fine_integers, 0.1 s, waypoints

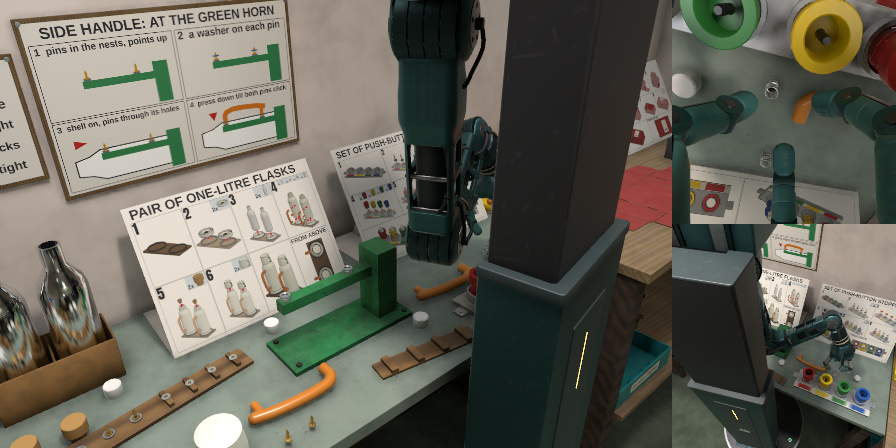R 133 -336 851, 0 0 -100, 46 89 -1, 46, tips 0 -31 152, 27 16 153, -27 16 153. Base. Camera -327 627 1391, 63 -64 -44, -73 -68 -5
13338,-33600,85102,-7358,-30501,69,4580,0,-3066,15224,2742,1583,15259,-2709,1564,15267,0,0,0

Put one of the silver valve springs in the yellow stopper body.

15810,-34904,81187,-6152,-30808,-2,4355,0,-2966,15224,2642,1483,15259,-2609,1564,15267,76,1,1
